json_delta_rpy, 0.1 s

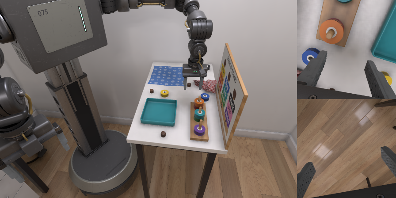R 484 -316 1048, 0 0 -100, 0 100 0, 110. L 518 371 914, 1 0 -100, -79 -61 0, 64. Base. Camera 878 -301 1451, -55 54 -63, 73 68 -6

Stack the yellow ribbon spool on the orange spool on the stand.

{"left": {"position": {"x": -22.1, "y": -0.1, "z": -4.9}}}
